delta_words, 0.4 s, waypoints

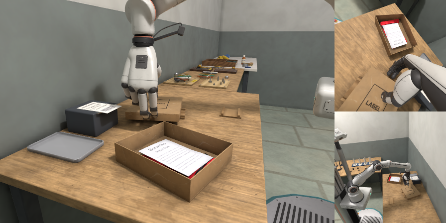R -48 213 698, 5 85 52, -9 52 -85, 60, tips 21 26 177, 34 107 178, 9 107 178, -14 57 94, -30 55 85. Base. Camera 283, 0 33 95, 100 -1 0

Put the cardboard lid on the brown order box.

R right 1 down 23 away 13 tipaway 1 close 1t499500500i500500500m500500500r500500500l500500500 B500500500
